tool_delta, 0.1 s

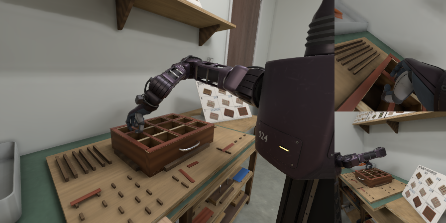R -124 217 533, -12 98 -14, -75 0 67, 13, tips 14 21 91, 14 57 91, 5 36 62, -8 35 53, -19 33 48. Base. Camera 322, 0 25 97, 100 0 0

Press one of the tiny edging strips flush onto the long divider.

R499500507500500500499t500500500i500500500m500500500r500500501l500500500 B500500500
